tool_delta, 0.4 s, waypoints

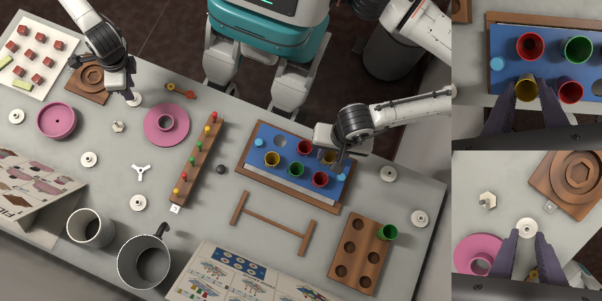R -272 1113 510, 0 100 0, -6 0 100, 28. L 256 1107 319, 0 100 0, -98 0 20, 34. Base. Camera 1185, -1 96 29, 100 1 0

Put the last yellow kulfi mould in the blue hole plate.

R500500500500500500500 L500500500500500500514 B500500500
